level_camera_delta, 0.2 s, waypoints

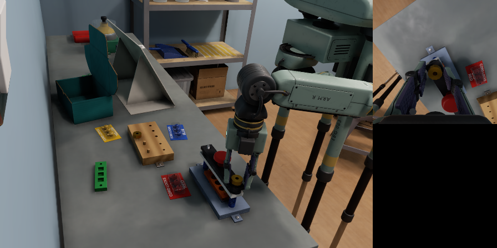R 160 496 594, 0 100 0, -99 0 11, 36. Base. Camera 611, 4 51 86, 100 -7 0

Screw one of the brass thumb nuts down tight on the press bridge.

R500500499500402500500 B500500500
